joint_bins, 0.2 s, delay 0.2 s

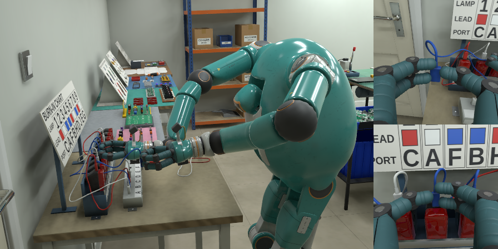R joints 98 -7 -127 46 15 -71 -136, 677 105 154, 100 -2 4, -2 -100 3, 4, tips 0 -12 129, 12 7 132, -12 11 130. L joints 57 76 -77 127 -25 -72 -160, 539 295 189, 99 8 -11, 8 -100 -2, 7, tips 0 14 129, 12 -8 131, -12 -13 130. Torso joints 480. Base. Camera 513 1313 587, -10 -95 -29, -99 12 -4

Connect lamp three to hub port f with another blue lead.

130 129 129 132 128 126 128 32 128 119 132 128 138 131 128 136 130 128 128 128 128 128 128 128 0 128 128 128 128 128 128 128 128 128 128 128 128 128
